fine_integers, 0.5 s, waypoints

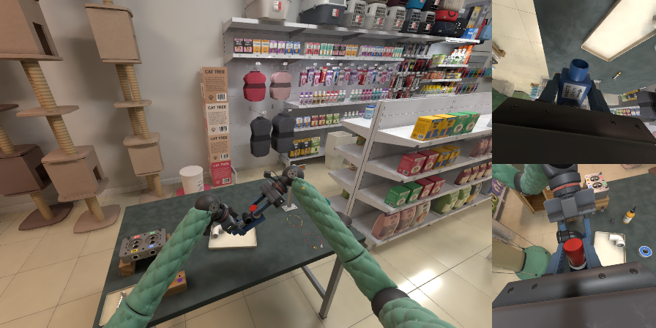R 735 -230 289, -5 80 -60, 99 10 6, 32. L 740 -172 200, 11 -61 -78, 99 10 6, 49. Camera 153 -30 800, 86 -24 -44, -27 -96 0
73539,-22971,28871,-15527,-17710,-8392,3241,73994,-17236,20033,17301,18781,-5349,4933

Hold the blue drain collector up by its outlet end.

73531,-23058,28882,-15503,-17705,-8457,7041,74009,-17122,20066,17264,18849,-5403,3947
